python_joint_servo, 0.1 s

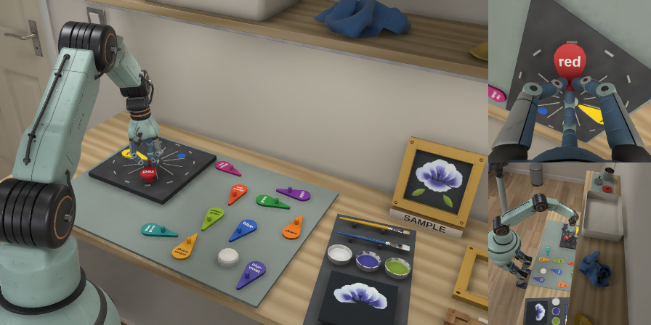R joints -23 44 81 -11 51 -60, 524 203 77, -1 -11 -99, 0 99 -11, 7, tips 0 -12 146, 10 6 145, -10 6 145. Torso joints 282. Base. Camera -472 -698 912, 73 42 -54, 50 -86 1
arm.servo_j([-0.400, 0.776, 1.417, -0.193, 0.888, -1.045])
arm.gripper.move(0.007)
arm.move_thumb(0.000, -0.012, 0.146)
arm.move_index(0.010, 0.006, 0.145)
arm.move_middle(-0.010, 0.006, 0.145)
torso.move(0.282)
base.move(0.000, 0.000, 0.000)

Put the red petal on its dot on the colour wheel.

arm.servo_j([-0.394, 0.810, 1.392, -0.171, 0.905, -1.062])
arm.gripper.move(0.000)
arm.move_thumb(0.000, -0.004, 0.142)
arm.move_index(0.002, 0.000, 0.140)
arm.move_middle(-0.002, 0.000, 0.140)
